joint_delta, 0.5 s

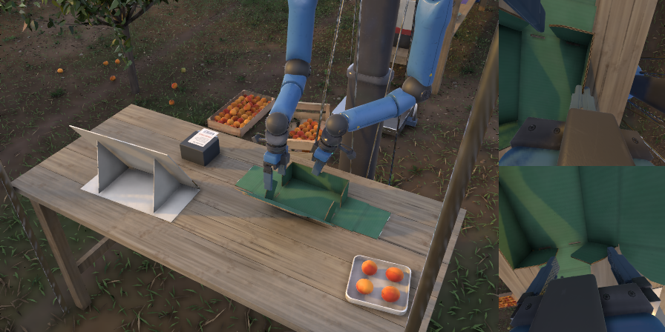R joints -15 3 86 -1 -86 -77, 457 -119 89, 6 0 -100, 100 2 6, 94. L joints -35 -8 94 13 -78 -57, 328 -18 73, 0 -27 -96, -100 0 -1, 3. Torso joints 845. Base. Camera 1562 484 1120, -67 -43 -61, -52 85 -3

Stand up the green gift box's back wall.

R488463529508474511478 L499506481497510507497 T499 B500500500
